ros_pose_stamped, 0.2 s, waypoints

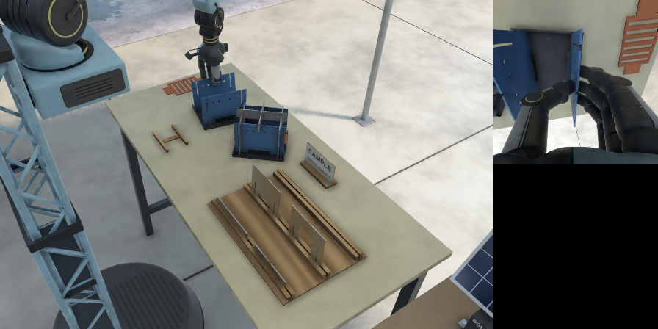R 656 347 977, 5 8 -100, 22 97 9, 0, tips 0 -11 175, 30 9 178, 0 9 177, -30 9 177. Camera -106 -1020 1940, 41 61 -67, 83 -56 0
pose: {position: {x: 0.6564, y: 0.3474, z: 0.9766}, orientation: {x: 0.114, y: 0.992, z: 0.045, w: 0.019}}
gripper: {position: 0.0000}
thumb: {thumb_x: 0.0000, thumb_y: -0.0113, thumb_z: 0.1745}
index: {index_x: 0.0303, index_y: 0.0090, index_z: 0.1776}
middle: {middle_x: 0.0000, middle_y: 0.0088, middle_z: 0.1774}
ring: {ring_x: -0.0303, ring_y: 0.0087, ring_z: 0.1774}

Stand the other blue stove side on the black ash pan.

pose: {position: {x: 0.6608, y: 0.3469, z: 0.9726}, orientation: {x: 0.114, y: 0.992, z: 0.044, w: 0.008}}
thumb: {thumb_x: 0.0000, thumb_y: 0.0107, thumb_z: 0.1635}
index: {index_x: 0.0303, index_y: -0.0039, index_z: 0.1716}
middle: {middle_x: 0.0000, middle_y: -0.0040, middle_z: 0.1716}
ring: {ring_x: -0.0303, ring_y: -0.0045, ring_z: 0.1715}
